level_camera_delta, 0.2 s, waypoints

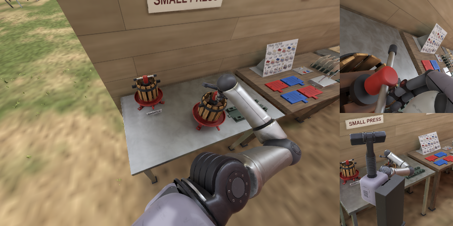R 278 458 455, 1 100 0, 65 -1 76, 5, tips 12 31 104, 20 49 106, 5 49 106, -8 34 56. Base. Head -40 52. Camera 713, 0 79 61, 100 0 0

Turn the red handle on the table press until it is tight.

R458502529498500499501t500498500i500500500m500500500r500500501 B500501500 E503501
